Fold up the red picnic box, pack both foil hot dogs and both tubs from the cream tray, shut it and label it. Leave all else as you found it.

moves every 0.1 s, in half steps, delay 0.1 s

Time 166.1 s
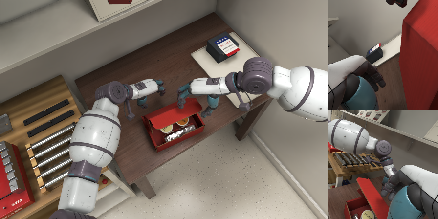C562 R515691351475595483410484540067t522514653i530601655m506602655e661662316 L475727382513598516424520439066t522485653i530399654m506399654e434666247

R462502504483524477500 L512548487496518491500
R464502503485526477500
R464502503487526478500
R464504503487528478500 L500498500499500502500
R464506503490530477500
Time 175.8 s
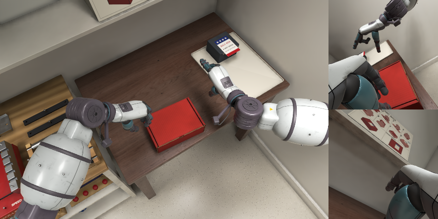C562 R533701392475575561472434570083t521487652i522625654m508554593e665665309 L467699339506600503419507442019t522462654i530423655m505423654e409656218

R537500541506502502500t500511503i500491502m500500497
R537502539506502502500t500503500i500496500m501500500
R537500539507502504500t500501499i500499499m500500501
R537502539t499499499i499505498e516486496
R538504537506500502500t499503500i499505498e515484498
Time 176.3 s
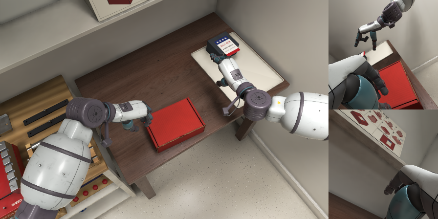C562 R543701403475571565474430567069t522495654i522614657m509554592e670661308 L467699339506600503419507442019t522462654i530423655m505423654e409656218

R540506538508502502500t500504500i500503498e514488495
R543512534508502502500i500500498
R543510532506502502500t500503500i500510498
R544514530506502502500t500503500
R542514528506502502500t500503500
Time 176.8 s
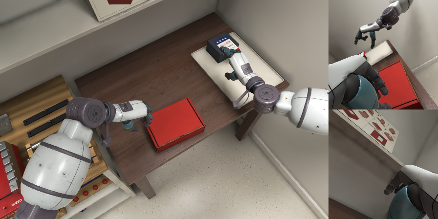C562 R554703412475567569476426563065t521500654i521616656m508554593e674658307 L467699339506600503419507442019t522462654i530423655m505423654e409656218

R544516528506502502500t500503500e510496492
R544514530507502504500t500504500e510496494
R544514528507502504500t500507500e508500492
R544516528506502502500t500504500
R544512530506502502500t500505500
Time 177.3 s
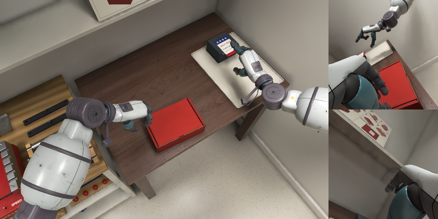C562 R565707420474563573479422559062t522506654i522622655m508554593e676658305 L467700339506600503419506442019t522462654i530423655m505423654e409656218

R544516528506502502500
R540518529506502502500t500507500
R532522527506502502500t500499500i500499500
R522528527508502502500t500503500i500494501m500500498
R514536524508502502500t500499499i500500499m501500500e475528500
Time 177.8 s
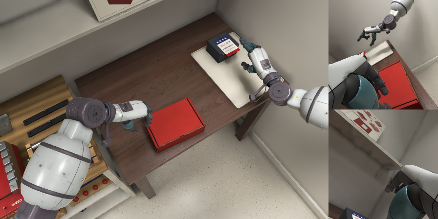C562 R576711428474559577481419555055t522512654i522621655m508554593e677660302 L467699339506600503419506442019t522462654i530423655m505423654e409656218

R502542523505502503500t500503499i500501498m500500501
R496544524505502503500t500506500i500500498m500500501
R490554520506502502500t500509500i500496498
R490550522506504502500t500510500i500494499
R490548522506504502500t500509500i500492500
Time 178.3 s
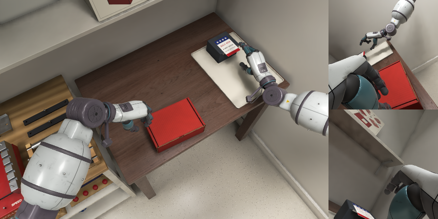C562 R577722434474553580483415551045t522518653i522613655m508554593e668669302 L467700339506600503419506442019t522462654i530423655m505423654e409656218

R490546520506502502500t500506500i500490500
R493530511t499500500i500489500
Rt499500500i500490500
Rt500501500i500490500
Ri500494500
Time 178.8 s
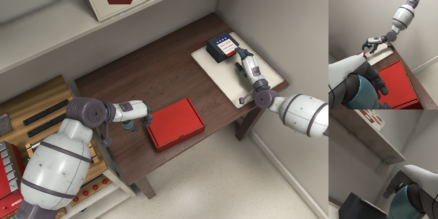C562 R575731439474550583485413548031t521525653i522598655m509554593e659676304 L467699339506600503419506442019t522462654i530423655m505423654e409656218

R500502500t500502500i500495500
Rt501500500
Rt501506499i501493499m500500498
R497500510t500502500i500497500m500500501
R490500520t500499500i500499500m500500501
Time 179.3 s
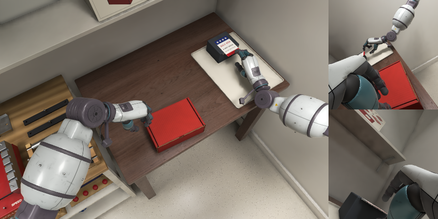C562 R575731438474550583485414548023t522528653i522589655m509554592e659676304 L467699339506600503419506442019t522462654i530423655m505423654e409656218

R486502529t500502500i500496500m500500499
R483504533t499500500i500498500m500501500
R485504533t499504500i500496500m500500501
R485502531t500503500i501496500m500500501
R490502522t500504500i500496500
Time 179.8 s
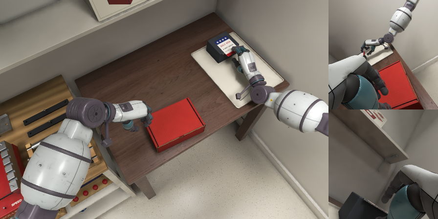C562 R571732446474550583485413548019t521531653i523585655m509555593e652677308 L467699339506600503419506442019t522462654i530423655m505423654e409656218

R495502509t500501500i500498500
Rt500505499i500495499m500500498 L500500500
Rt500501500i500499500m499500500
Rt500503500i500497500m500500501
Rt500502501i500497501m500500501
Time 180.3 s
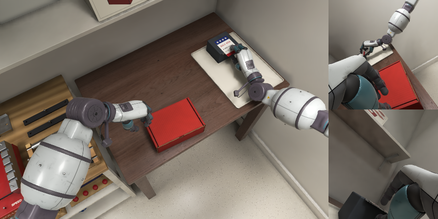C562 R570732449474550583485414548011t521536652i523579654m508554592e649678310 L467699339506600503419506442019t522462654i530423655m505423654e409656218

Rt500503500i500496500
Rt500504500i501495500
Rt500504500i501494500
Rt500504500
Rt500504500i501495500
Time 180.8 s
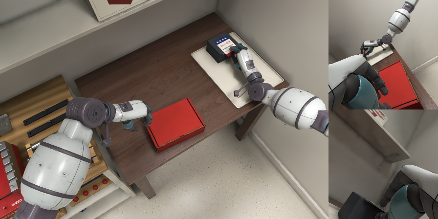C562 R570732449474550583485414548004t522540653i524573655m508554593e649678310 L467699339506600503419506442019t522462654i530423655m505423654e409656218

Rt500504500i501494500
Rt500504500i500499500
Rt500504500
Rt500504500
Rt500504500
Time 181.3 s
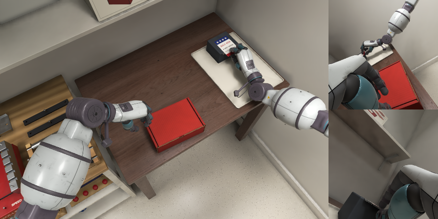C562 R570732449474550583485413548000t522546653i524571656m508554593e649678310 L467699339506600503419506442019t522462654i530423655m505423654e409656218

Rt500502499i501494498
Rt500505498i501490497m500500497
Rt501509496i502486495m500499496
Rm500500496
R500494500m500500496
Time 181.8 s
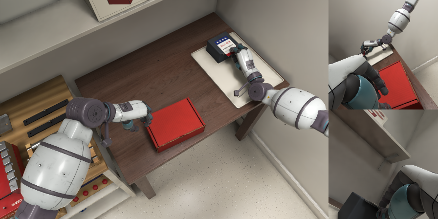C562 R570731449474550583485413548000t522549652i524569655m508554590e649678310 L467699339506600503419506442019t522462654i530423655m505423654e409656218

R498484501i502488496m500500496
R497472503m500500496
R497464503m500500496
R497454505m500500496
R494448509m500500496
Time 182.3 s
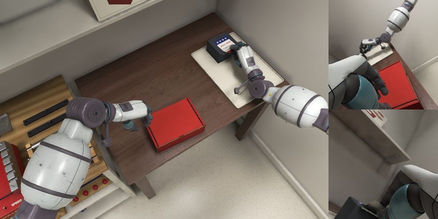C562 R569726450474550583485414548000t522550652i525566654m508554584e651677310 L467699339506600503419506442019t522462654i530423655m505423654e409656218

R490442508m500501497
R485434502m500501498
R476426487e524480502
R467418475e529478501
R473436476
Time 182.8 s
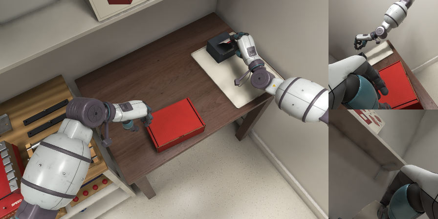C562 R566710450474550583485414548000t522550652i525566654m509555579e656673310 L467699339506600503419506442019t522462654i530423655m505423654e409656218

R487472488
R498494499
hold
hold
hold
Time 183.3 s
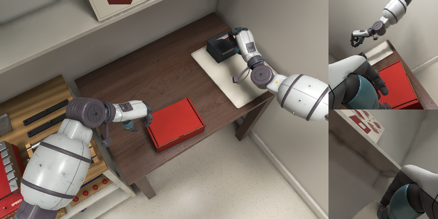C562 R562702447475550583485414548000t522550652i525566654m509555579e658671310 L467699339506600503419506442019t522462654i530423655m505423654e409656218

R472500464504500501500 L511518542
R444500429506502502500 L521538584
R432506415506504502500e489534472 L528550603
R433502418506502502500e486532476 L525544600
R432500415508502502500e482534474 L516526562
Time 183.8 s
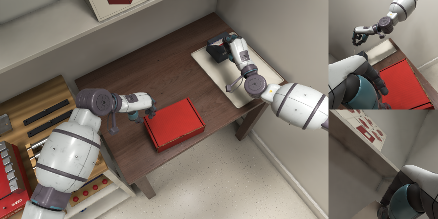C562 R553702435475548584486412546000t522550652i525566654m509555579e657675306 L471706353507600502419507442019t522462654i530423655m505423654e417658231

R433504412508502502500 L507512520
R433498412508502502500 L498500499
R433500412506502502500
R436508413506502502500e469540469
R443514412508502502500e469538469
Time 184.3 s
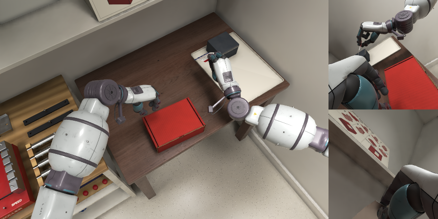C562 R536701412476542588489409540000t522550652i525566654m509555579e651686298 L473709361506600503419507442019t522462654i530423655m505423654e421659238

R447518411508502502500e471538463
R449522406506502502500e470538459
R453522407508502502500e470538459
R453524405508502502500e468538456
R455526407506502502500e467536454
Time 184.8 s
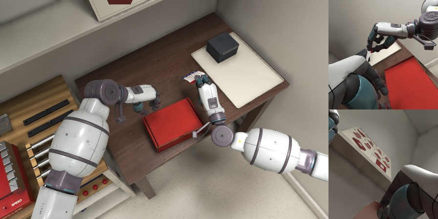C562 R522706388477536590491407535000t522550652i525566654m509555579e643695288 L473709361506600503419506442019t522462654i530423655m505423654e421659238

R454522407506502502500e464532455
R455526405508502502500e464532455
R455528405508502502500e461532454
R455526407506502502500e461530454
R457520414506502502500
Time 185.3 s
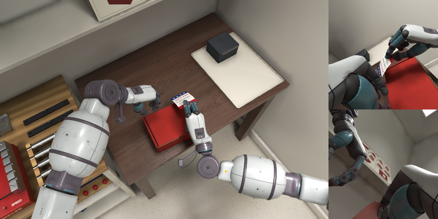C562 R510712363479530593493405530000t522550652i525566654m509555579e634705276 L473710361506600503419506442019t522462654i530423655m505423654e421659238

R473516445
R491506481
hold
R501502502
hold
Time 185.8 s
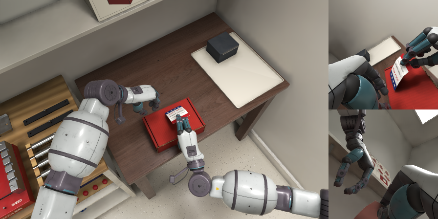C562 R504715351479528594494404527000t522550652i525566654m509555579e629708270 L473709361506600503419506442019t522462654i530423655m505423654e421659238

hold
R502516499500498500500 L530508510
R503532497500496500500 L560518522e525506530
R505536495500496500500 L578524527
R505530497 L575518528
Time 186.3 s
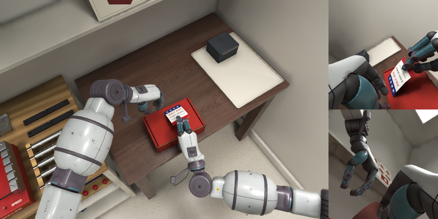C562 R504718350478528594493404527000t522550652i525566654m509555579e629708270 L479711363506600503419507442019t522462654i530423655m505423654e424660241

R503526495 L576518526
R502524492 L569522522
R502514494 L542528513
L516538502
L502538499
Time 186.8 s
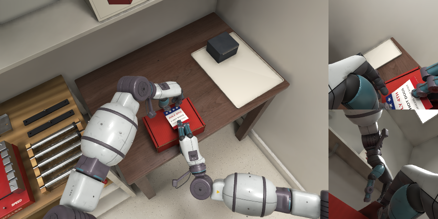C562 R505725349477527593493404527000t522550652i525566654m509555579e629708269 L496717369506600503419506442019t522462654i530423655m505423654e434663249

L501534498
L501526498
L501524496
L503522497
L501522498
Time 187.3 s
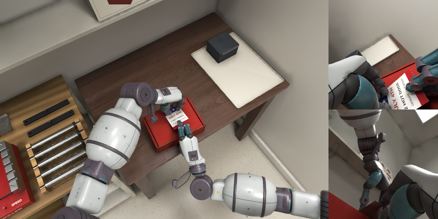C562 R505725349477528593493404527000t522550652i525566654m509555579e629708269 L497726369506600503419507442019t522462654i530423655m505423654e436667248

hold
Rt502508498i501492497m500501499
L500512500t499500500
hold
Lt499501500
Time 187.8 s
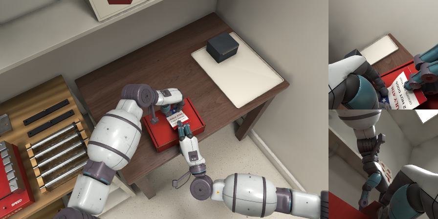C562 R505725349477528593493404527000t522550652i525566654m508556578e629708269 L497727369506600503419506442018t522461653i530423655m505423654e437667248

hold
Rt501504499i501496499 Lm501500500
Rt500499500i500499500
Ri500501500
Rt500499500
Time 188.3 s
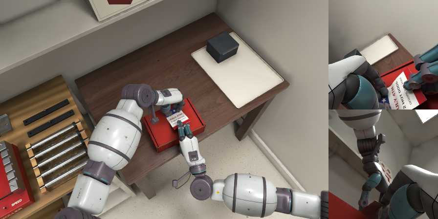C562 R505725348477528593493404527000t522549652i525567655m508556578e629708269 L497727368505600503419506442018t521461653i530423655m506423654e437667248

Rt500499500i500501500
Rt500499500i500502500
Rt500494500i499505500m500500501 Lm499500500
Rt500491500i499507500m500500502
Rt500490501i499506501m500498508
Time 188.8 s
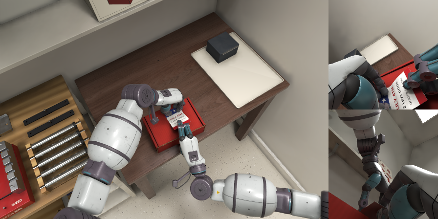C562 R505725348477528593493404527000t521545652i524570654m509556579e629708269 L497727368505600503419506442018t521461653i530423655m506423654e437667248

Rt500492501i499504500m500498510
Rt500493501i499504500m500500506
R499498502t501494501m500502504
R499498502t501493501i500503500m500500503
R499498502i500502500m500500503 Lm501500500
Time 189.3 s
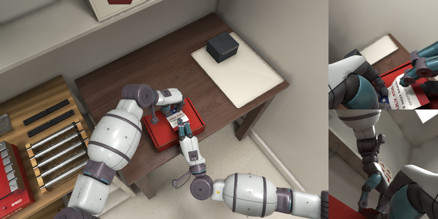C562 R505724349477528593493404527010t521536653i523578655m509555589e629708269 L497727368505600503419506442018t521461653i530423655m505423654e437667248

R503496490t500494500i500502500
R510494472m500500502
R515490452i500502500
R520482441m500499501 Lt498501501
R521468435t499503500i499502500 Lm499500500
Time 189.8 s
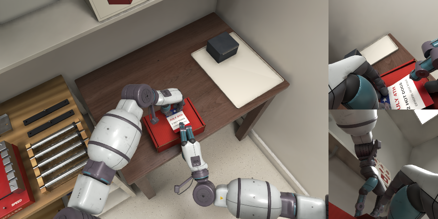C562 R507722341477528593493404527018t522530653i524580655m509555593e632708266 L497727369506600503419506442018t522461653i530423655m506423654e437667248

R523454430t499504500
R524444426t500502500i500502500 L505510497e497500497
R524440426i500502500e538490473 L517508492
R519452443 L525508484
R509476473 L527508470t502500500
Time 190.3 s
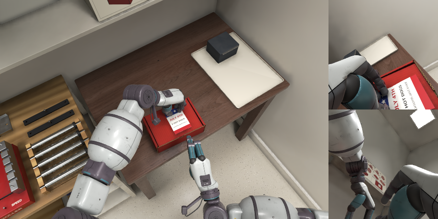C562 R513709322477528593493404528016t521532653i523583655m509554593e642706257 L499727368505600503419506442019t518462654i530423655m505423654e436667248

L523508461t503500500
L522508458t504501500
L520508456
R500502500 L522506456t505501500
L513506460
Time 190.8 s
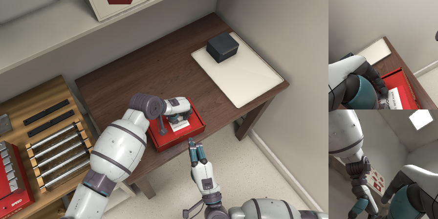C562 R514707320477528593493404527016t521532653i523583655m509554593e643706256 L505727358505600503419506442018t520461653i530423655m505423654e433670242

L495504465
L479502484t502501500
L471502509
R500502500 L473502530t500502500
L477502539t498502500
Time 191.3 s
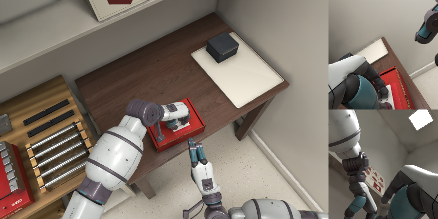C562 R514707320477528593493404527016t521532653i523583655m509554593e643706256 L501727354506600503419507442018t524461653i530423655m505423654e430671237

L481502540t498501501
L481502540t498501501e509486529
L479502540t497500501
L477504539
L476484527t497502500i500499500m500499500
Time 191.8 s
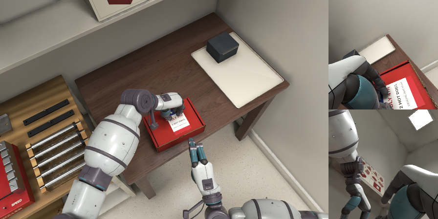C562 R514707320477528593493404527016t521532653i523583655m509554593e643706256 L496727365506600503419506442018t524461654i530423655m505423654e433668244

L473450501t496503500
L464426474t499503499i500497500m500497500
L451428450
L440442436t501501500i500498500m500498500
L437446435t501503500i500497500m500497500e438474438
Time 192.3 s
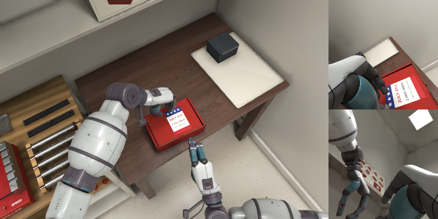C562 R514707320477528593493404527016t521532653i523583655m509554593e644706256 L486713360505600504419506442024t520464653i530420655m505420654e426663241

L436446437t501503500i500497500m500496500
L438446438498500499500t500505500i500495500m500495500
L438446436t500502500i500498500m500498500
L437446435t500504500i500496500m500496500
L449458449t500504500i500497500
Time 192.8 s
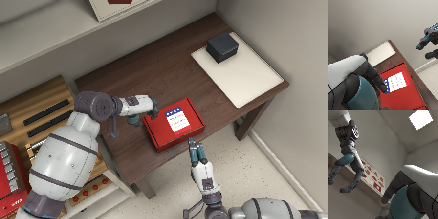C562 R514707320477528593493404527016t521532653i523583655m509554593e644706256 L470698343505600504419507442033t521469653i530415655m505415654e411656224

L476480475
hold
hold
hold
hold
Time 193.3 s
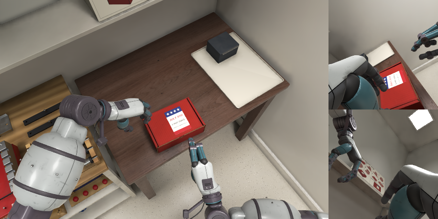C562 R514707320477528593493404527016t521532653i523583655m509554593e644706256 L465694339506600503419506442040t521472653i530412655m505412654e407653217

L499502498
R499500498 L499502498
L499502498
hold
hold
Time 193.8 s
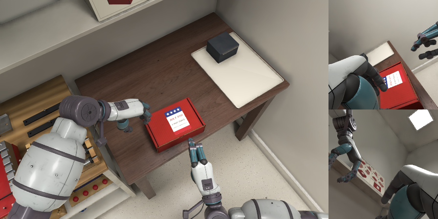C562 R514707320477528593493404527016t521532653i523583655m509554593e643706256 L465694338506600503419506442040t521472653i530412655m505412654e407653217

hold
hold
hold
hold
hold
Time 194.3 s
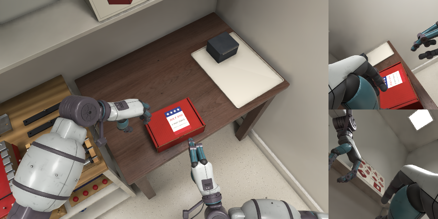C562 R514707320477528593493404527016t521532653i523583655m509554593e643706256 L465694338506600503419506442040t521472653i530412655m505412654e407653217

done
